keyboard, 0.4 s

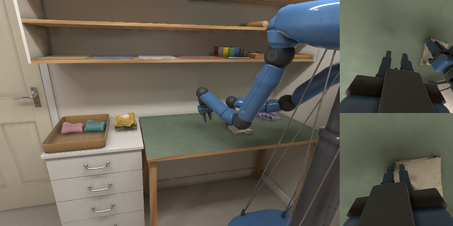R 452 588 1316, 15 91 39, 96 -22 15, 18. L 276 522 1247, 29 92 26, 93 -33 15, 27. Base. Camera 620, 1 36 93, 100 -2 0

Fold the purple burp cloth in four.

R> a17 r32 s3 k2 q1 j8
